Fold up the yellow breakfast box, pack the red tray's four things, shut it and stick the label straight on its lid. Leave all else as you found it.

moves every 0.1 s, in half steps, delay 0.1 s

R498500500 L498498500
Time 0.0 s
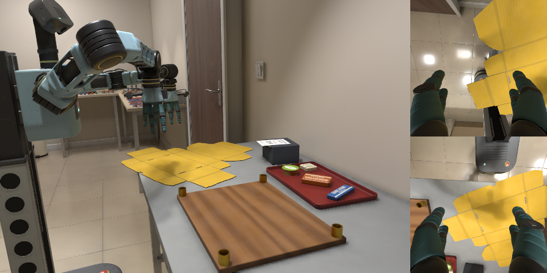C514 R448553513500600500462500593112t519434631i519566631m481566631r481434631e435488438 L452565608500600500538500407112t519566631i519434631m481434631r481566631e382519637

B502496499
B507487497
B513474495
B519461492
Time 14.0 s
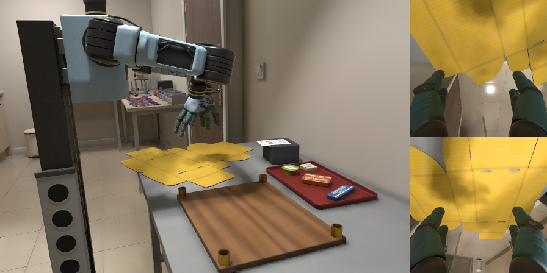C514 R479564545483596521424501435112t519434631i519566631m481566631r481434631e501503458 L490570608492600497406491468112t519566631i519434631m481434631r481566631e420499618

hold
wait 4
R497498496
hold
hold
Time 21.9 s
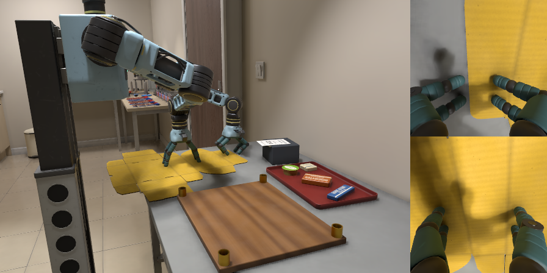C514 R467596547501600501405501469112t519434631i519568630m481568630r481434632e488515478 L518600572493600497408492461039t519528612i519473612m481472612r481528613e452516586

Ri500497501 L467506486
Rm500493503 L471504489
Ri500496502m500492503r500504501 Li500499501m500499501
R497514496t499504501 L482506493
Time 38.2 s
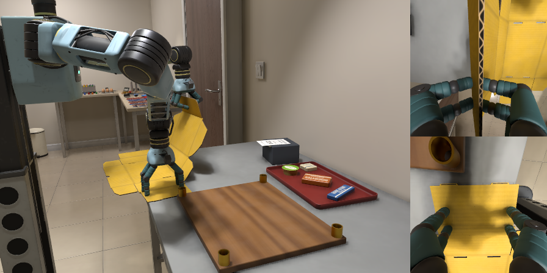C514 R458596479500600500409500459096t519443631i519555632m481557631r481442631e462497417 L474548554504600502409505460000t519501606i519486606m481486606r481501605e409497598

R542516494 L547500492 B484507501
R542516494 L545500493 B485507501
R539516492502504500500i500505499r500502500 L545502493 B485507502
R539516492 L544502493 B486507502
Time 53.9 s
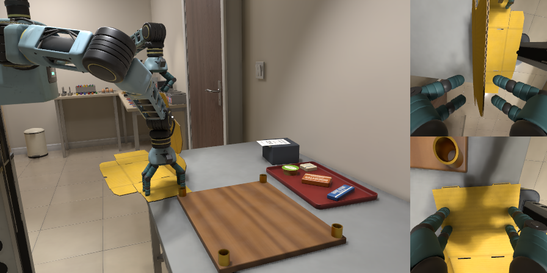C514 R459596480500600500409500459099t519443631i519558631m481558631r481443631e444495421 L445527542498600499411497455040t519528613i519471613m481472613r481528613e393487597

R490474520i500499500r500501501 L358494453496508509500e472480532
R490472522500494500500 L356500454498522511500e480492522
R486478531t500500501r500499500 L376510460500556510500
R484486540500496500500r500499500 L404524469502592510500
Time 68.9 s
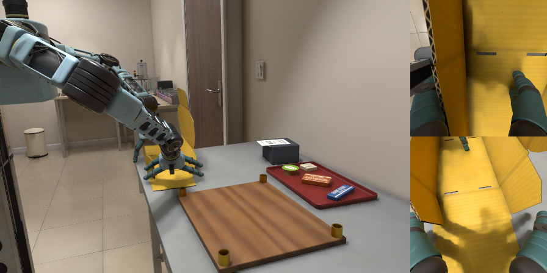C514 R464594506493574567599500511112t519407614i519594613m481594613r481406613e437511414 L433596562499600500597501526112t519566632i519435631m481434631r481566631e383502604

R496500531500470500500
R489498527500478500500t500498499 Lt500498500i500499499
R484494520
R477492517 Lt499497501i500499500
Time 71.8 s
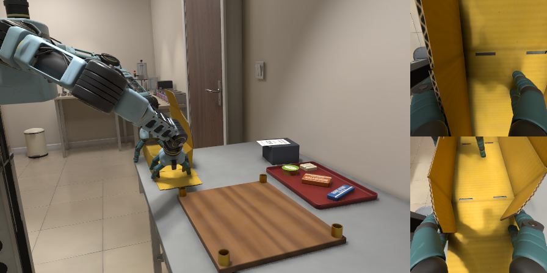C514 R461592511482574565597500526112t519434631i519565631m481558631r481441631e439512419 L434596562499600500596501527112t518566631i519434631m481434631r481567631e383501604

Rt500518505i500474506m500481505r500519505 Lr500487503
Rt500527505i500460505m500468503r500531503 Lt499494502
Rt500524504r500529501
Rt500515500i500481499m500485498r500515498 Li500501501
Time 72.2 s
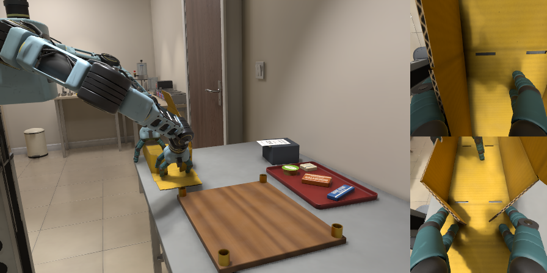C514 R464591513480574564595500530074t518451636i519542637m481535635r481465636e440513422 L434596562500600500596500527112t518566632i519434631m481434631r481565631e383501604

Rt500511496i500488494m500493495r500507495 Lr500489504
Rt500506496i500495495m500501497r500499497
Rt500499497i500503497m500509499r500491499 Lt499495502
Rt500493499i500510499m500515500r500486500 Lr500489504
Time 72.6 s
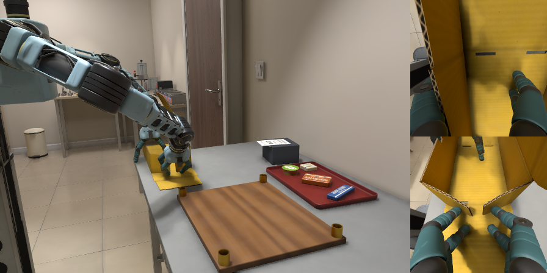C514 R464591513480574564595500530048t518464633i519528632m481525632r481475632e440513422 L434596562500600500596500526112t519566631i519434631m481434631r481565631e383501604

Rt500491499i500514500m500516500r500485500
Rt500492500i500513500m500513500r500487500 Lr500489504
Rt500513499i500489498m500487498r500513498
Rt500517499i500486498m500484498r500515498 Li500499500r500489504
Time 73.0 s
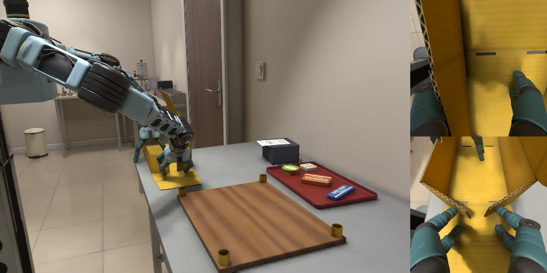C514 R464591513480574564595500530070t518455632i519541632m481541632r481459632e440513422 L434596562500600500596500526112t519566631i519434631m481434631r481566631e383501604

Rm500486498r500514498
Rt500485500i500516500m500519500r500481500
Rt500480500i500520501 Li500501500
Rm500521500r500479500
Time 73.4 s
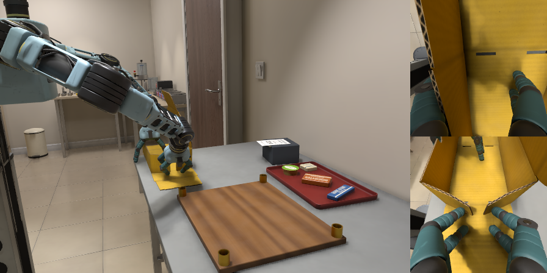C514 R464591513480574564595500530059t518461632i519536632m481535632r481465632e440513422 L434596562500600500596500526112t519566631i519433631m481434631r481566631e383501604

Rt500508500i500491500m500493500r500508500
Rt500520500i500482499m500480499r500519499
Lr500490503
Rt500506500i500495500m500494500r500505500
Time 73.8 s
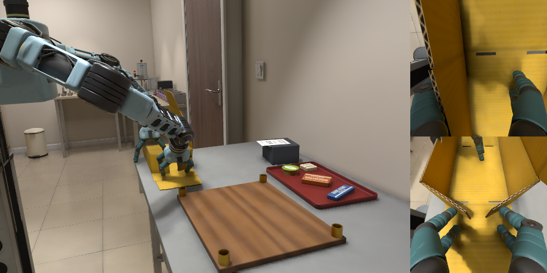C514 R464591513480574564595500530056t518464632i519536632m481534632r481466632e440513422 L434596562500600500596500526112t519566631i519434631m481434631r481566631e383501604

Rt501482500i500517500m500520500r500481500 Lt498494501
Rr500479500
R497502513498500500500m500518499r500482499
R491504526494500499500t500493499i500509499m500510499r500490499 L491516498
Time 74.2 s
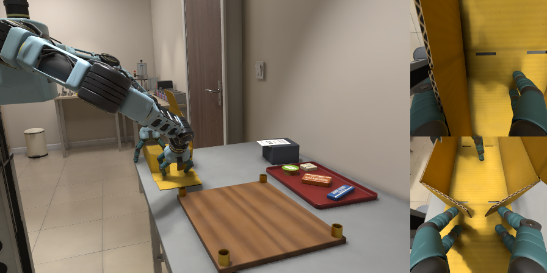C514 R464591513480574564595500530080t519451632i519547632m481546632r481454632e440513422 L434596562500600500596500526112t518565631i519434631m481434631r481566631e383502604

R488504539491500498500t500496499i500506499m500507499r500493499 Lt499495502r500490504
R485502546491500498500t500497500 Lt500495502
R484500550491500496500t500498500i500503500
R481500555491500496500t500498500i500502500
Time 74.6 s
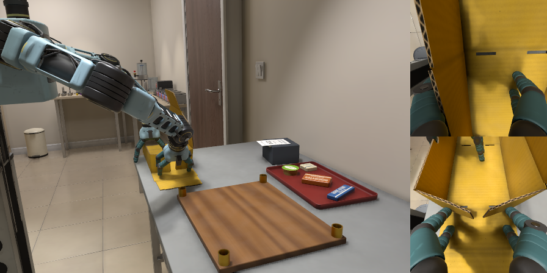C514 R462592518480577561595500530092t518446631i519554631m481554631r481446631e441512427 L434596562499600500596501526112t518566631i519434631m481434631r481566631e383502604

R479500559489500496500i500502500e517486554
R478500564489500496500e516486560
R482500553e515486552 Lt500495503
R487500537493500497500e507492535
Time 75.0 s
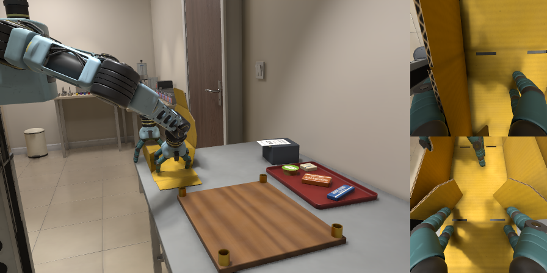C514 R459592526482580557595500530094t518445631i519556631m481555631r481445631e444510435 L434596562499600499596501526112t518566631i519434631m481434631r481566631e383502604

R492500520e504494522 Lt500495503
R496500511 Lt500495502r500489503
R498500509t501499499i500500499
R498500509i500500499
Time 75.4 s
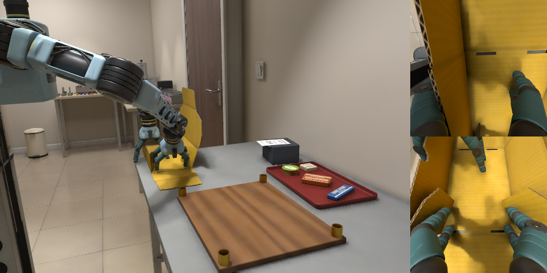C514 R458592530482581555595500530094t518445631i519556631m481555631r481445631e444509438 L434596562500600500596500526112t518566632i519434631m481434631r481566631e383501604

Ri500500499
R499500506498500500500i500501500
R499502506t500499500i500501501
R499502506
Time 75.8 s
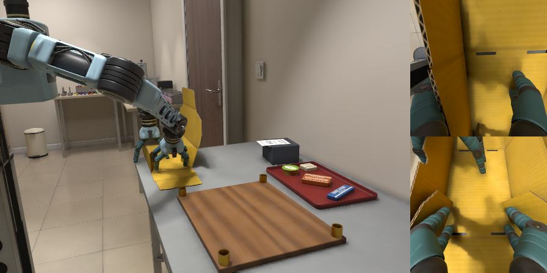C514 R458592531482582555595500530094t519445630i519555631m481555631r481445631e444509439 L434596562500600500597500526112t518566631i519434631m481434631r481566631e383501604

R499502506 Lt500496501
R497500505
R496500509498500498500t500500501
R495500513 Lr500490504
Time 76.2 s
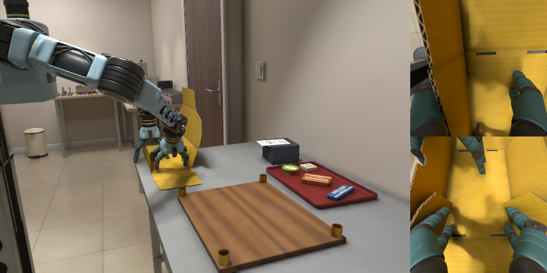C514 R458592532482582555595500530094t519444631i519555631m481555631r481445631e445509439 L434596562499600500597501526112t519566631i519434631m481434631r481566631e383501604

R495500515
Rt499500500 Li500500501
hold
hold
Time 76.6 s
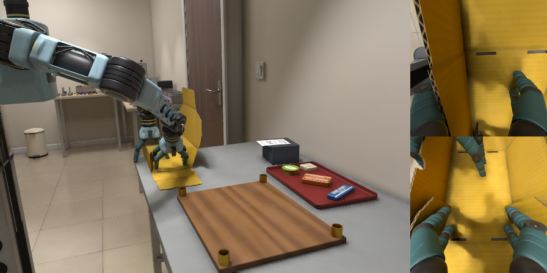C514 R457592534483583554595500530094t519445632i519555632m481555631r481445631e445509441 L434596562499600500597501526112t519566631i519433631m481434631r481566631e383501604

hold
Ri500501499 Li500501500
Rt500499499
R500500500498500500500 Lt500496502i500501500
R503500487 Li500501500r500489503
R510500467t501499500
R516498450
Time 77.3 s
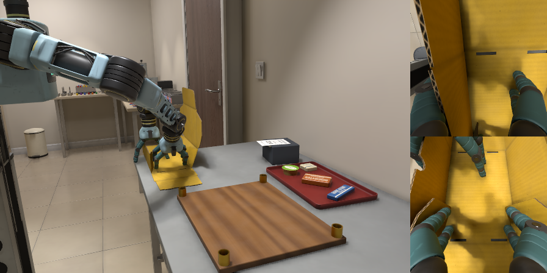C514 R457592533483583553595500530093t518445631i519555631m481555631r481445631e445509440 L434596562500600500597501526112t519566631i519434631m481434631r481566631e383501604

R520498439
R525492423496500499500
R529488410489500496500e500468441
R526486419487500495500
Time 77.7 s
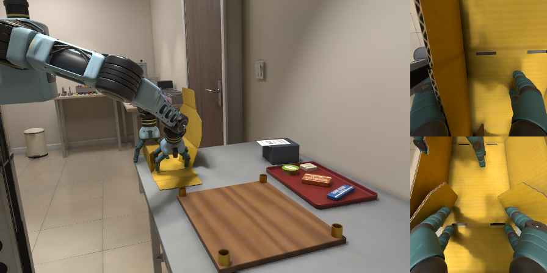C514 R460591523483583553595500530094t519445631i519555631m481555631r481445631e444507432 L434596562499600500597501526112t519566631i519434631m481434631r481566631e383501604

R517490445
R507494474494500499500i500500501
R502498491
Ri500499500 Li500500499
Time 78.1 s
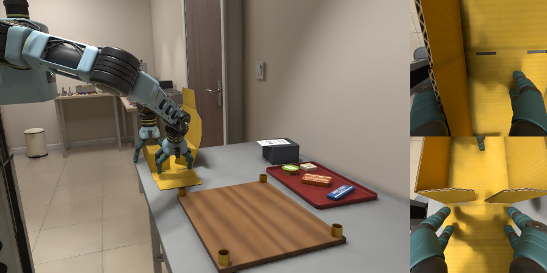C514 R463590515485586548595500530095t519445631i519556631m481555631r481445631e445504428 L434596562499600500597501526112t519566631i519434631m481434631r481566631e383502604

Lr500490504
hold
hold
R500500502 Lt499495501
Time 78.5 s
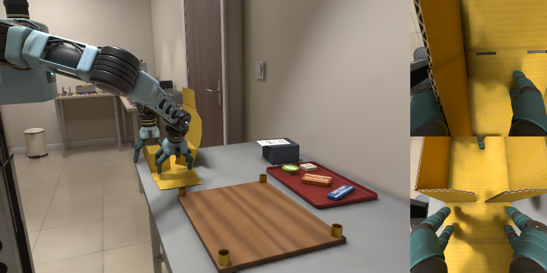C514 R463590514485586548595500530094t519445631i519555631m481555631r481445631e445504428 L434596562499600500597501526112t519566631i519434630m481434631r481566631e383502604

R501502504
Li500500501
Lm500499500
Lt500496502
hold
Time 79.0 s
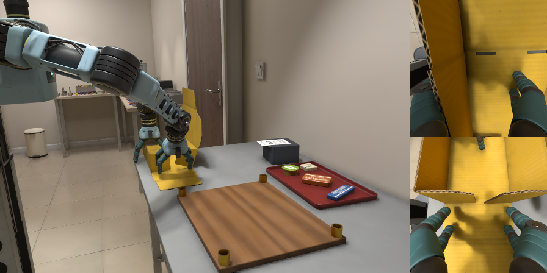C514 R463590515485586548595500530094t519445631i519555631m481555631r481445631e445504428 L434596562499600500597501526112t519566631i519433631m481433631r481566631e383502604

hold
Lm500501500
R502488498t500492500i500508500m500508500r500492500 Lr500489503
R504448491t500489500i500511500m500511500r500489500 Li500501501
R503412487501486496500i500510500m500510500r500490500
R498404492503452487500
R488422502508412478500e505480503
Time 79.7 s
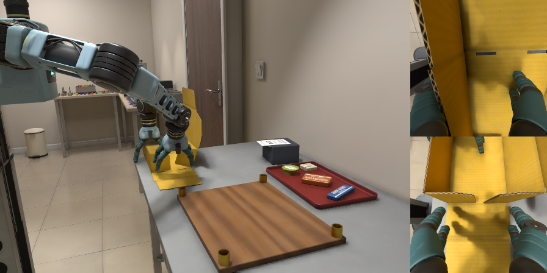C514 R464582514484587548594499533112t519434631i519565631m481565631r481435631e445499424 L434596562499600500597501526112t519566631i519434631m481434631r481566631e383502604

R480452514512378471500e509498533 Li500501500
R476472523514360469500e512504557
R473486528516352466500e513510573
R471490530515348464500e513504583
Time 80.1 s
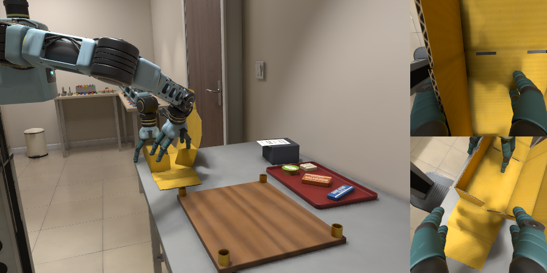C514 R461574515471587539558484580112t519433631i519566631m481566631r481434631e446499431 L434596562499600500597501526112t519566631i519434631m481434631r481566631e383501604

R471492530517348464500e511500585
R471494530517348464500e507496582 Lr500490504
R471494528517348464500e503492577
R469494529515348462500e500490571 Li500500499
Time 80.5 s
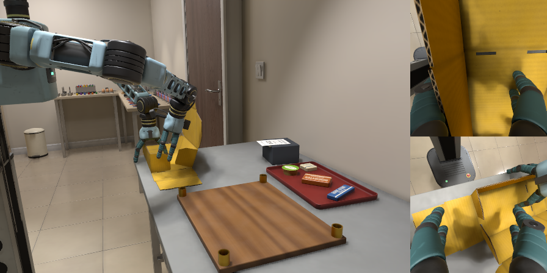C514 R456573519464591520479472594112t519433631i519566631m481566631r481434631e448499443 L434596562499600500597501526112t519566631i519434631m481434631r481566631e383502604

R469494529515348462500e499486566
R467494529515348462500e499480553
R467492529515348462500e499476545
R466500531515352464500e498478539
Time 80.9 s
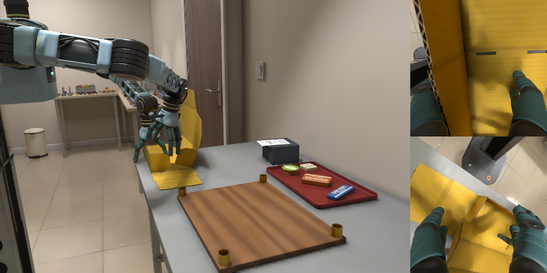C514 R451572523475597502414477546112t519433631i519566631m481566631r481434631e448496452 L434596562500600500597501526112t519566631i519434630m481434631r481566631e383502604

R462518542514368469500 Lt500496502
R459544551511394475500 Li500500501
R463574550507432484500
R471596540
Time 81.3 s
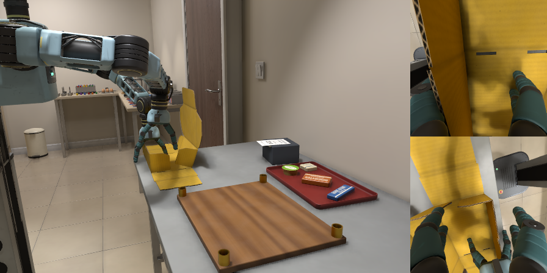C514 R446576529492600498403492479112t519433631i519566631m481566631r481434631e446497460 L434596562499600500597501526112t519566631i519434631m481434631r481566631e383502604

R482610524
R490608510
R494590501 Lr500489503
R498566498 Li500501501
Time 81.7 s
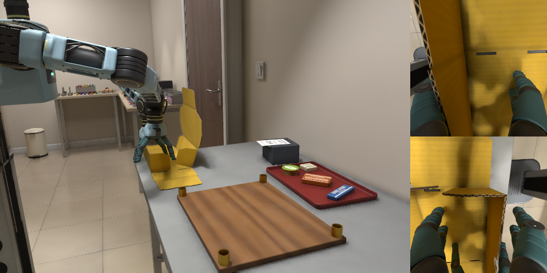C514 R443591534494600498405494469112t519433631i519566631m481566631r481434631e442506466 L434596562500600500597501526112t519566631i519433631m481434631r481566631e383502604

R500540498e490516510 Lt499495502
hold
R502520498t499501500 Li500501500
Rt499502501r500502501
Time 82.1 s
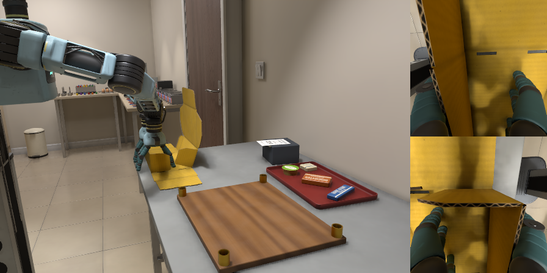C514 R443596534497600499405497469112t519432630i519566631m481566631r481432630e442507466 L433596562499600500597501526112t518567631i519434632m481434631r481566631e384502603

Rt499503501 Lt500494502r500489504
hold
Rr500503501 L494504501
L493464504i500500499
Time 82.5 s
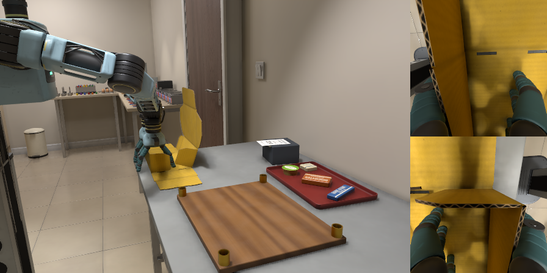C514 R443596534498600500405498470112t519433630i519566631m481566631r481433630e442507466 L433596562499600500597501526112t519567631i519435632m481434631r481566631e384502603

Rt499503502i500500501 L493422507
Rm500499501r500503502 L497384513
Rt498503502 L500374531495500503500t500503499i500499500r500504499e465434540
L505400564488500500500t500504498r500508497
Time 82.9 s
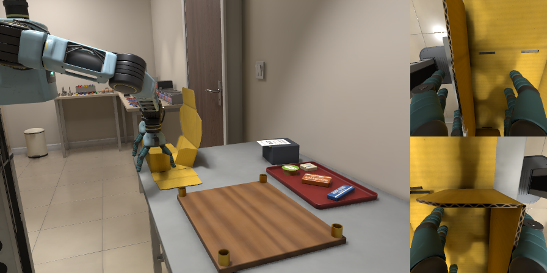C514 R443596534499600500405499470112t519433631i519567631m481566631r481434631e442506466 L433585563496600499597504525110t518561633i519435631m481434631r481557634e381495608

Rt498504501i500499500 L509434602481500498500t500504498r500509497
L512462630476500495500
Ri500499500 L514478640476492493500
L513490634478466490500
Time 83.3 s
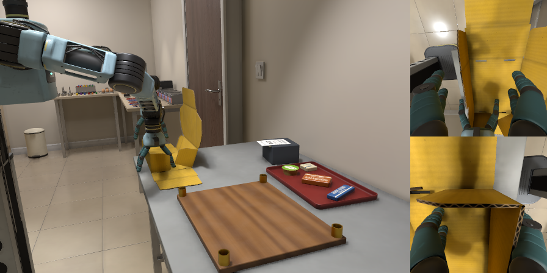C514 R443596534499600500405499470112t518434631i519566631m481566632r481434631e442506466 L434574577498599489597505525112t518566631i519434631m481434631r481565632e370492615

Rm500500499 L507500615482434489500
L503508583483398489500e434498526
Rt499503501 L497512556482372491500
Ri500500499 L495516538474358495500
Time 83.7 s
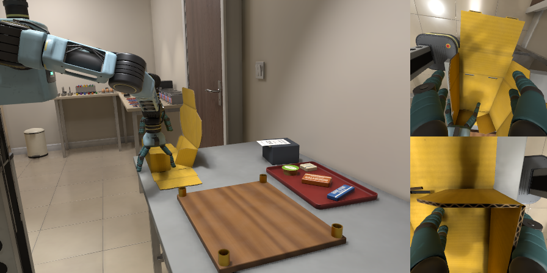C514 R443596534499600500405499470112t518434631i519566631m481566631r481434631e442506466 L435573594509598480583504556112t518566631i519434631m481434631r481566631e360492619

L493518528463356499500
L495518526450358506500
L495518527441360512500e451510508
Rr500503500 L495518527433364520500e466510505
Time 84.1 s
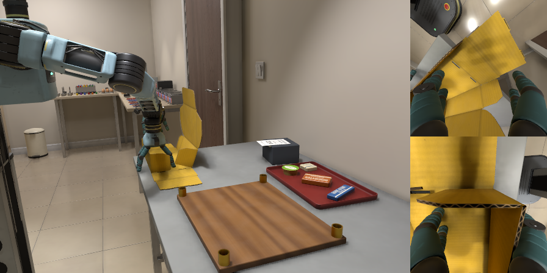C514 R443596534499600500405499470112t518434631i519566631m481566631r481434631e442506466 L435576599526593475522520596112t518566631i519434631m481434631r481566631e351494621

L496518529426370527500
L495520527420376539500
Ri500500501m500500501 L498520529418380549500
L500518529419386561500
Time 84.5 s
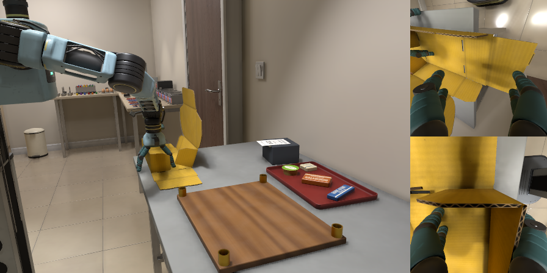C514 R443596534499600500405499470112t519434631i519566630m481566631r481434630e442506466 L434578603535585461454552572112t518566631i519434631m481434631r481566631e348496621

Rt499504502r500502502 L499518527421392571500
L499518527425398583500e556522485
L500522522432406589500
L505534513444418587500
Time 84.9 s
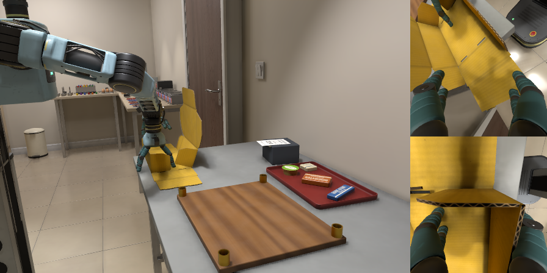C514 R443596534499600500405499470112t519434631i519566631m481567631r481434631e442506466 L433581606530578445410542510112t518566631i519434631m481434631r481566631e355500619

L510550498458434576500e570554461
Rm500499500 L512570479474456552500e557564458
L512578469
L509560472
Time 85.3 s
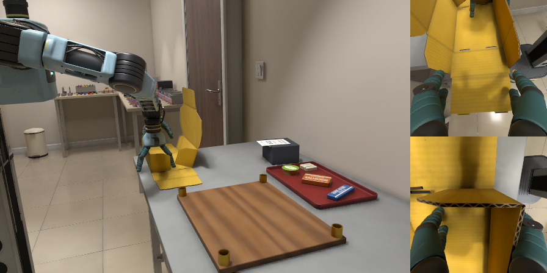C514 R443596534499600500405499470112t519434631i519566631m481566631r481434631e442506466 L434589606521574436404503472112t518566631i519434631m481434631r481566631e365509613

L505536483
hold
hold
hold
